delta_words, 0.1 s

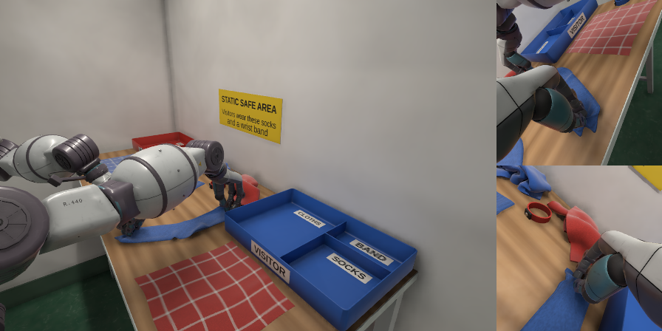R -64 457 795, 0 100 1, 60 -1 80, 0, tips 22 54 150, 30 71 153, 6 67 151. L -346 455 664, 0 100 0, -100 0 4, 0, tips 21 -51 154, 30 -64 155, 6 -64 155. Base. Camera 477, 0 36 93, 100 -1 0

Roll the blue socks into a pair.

R down 4 tipaway 0t502520491i499483493m500496499 L down 3 tipaway 0t502485495i499512496m500503498 B500500500
